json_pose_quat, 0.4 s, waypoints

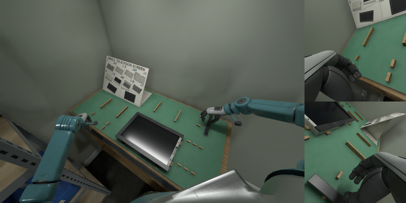R 402 -487 68, 2 2 -100, 75 66 3, 28, tips 15 26 124, 24 68 125, 7 68 125. L 561 229 92, 5 1 -100, -98 -17 -5, 28, tips 15 -25 124, 24 -68 125, 7 -68 126. Base. Head -17 45. Camera 111 -24 663, 67 -21 -71, -29 -96 0
{"right": {"position": [0.402, -0.487, 0.068], "rotation": [0.004, 0.411, 0.911, 0.016], "gripper": 0.028, "thumb": [0.015, 0.026, 0.124], "index": [0.024, 0.068, 0.125], "middle": [0.007, 0.068, 0.125]}, "left": {"position": [0.561, 0.229, 0.092], "rotation": [0.018, -0.764, 0.645, -0.016], "gripper": 0.028, "thumb": [0.015, -0.025, 0.124], "index": [0.024, -0.068, 0.125], "middle": [0.007, -0.068, 0.126]}, "base": [0.000, 0.000, 0.000], "head": [-0.297, 0.793]}

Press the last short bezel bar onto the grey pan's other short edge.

{"right": {"position": [0.396, -0.509, 0.059], "rotation": [0.014, 0.405, 0.914, 0.014], "gripper": 0.027, "middle": [0.007, 0.069, 0.125]}, "left": {"position": [0.560, 0.230, 0.092], "thumb": [0.015, -0.026, 0.124], "index": [0.024, -0.069, 0.126]}, "head": [-0.296, 0.793]}
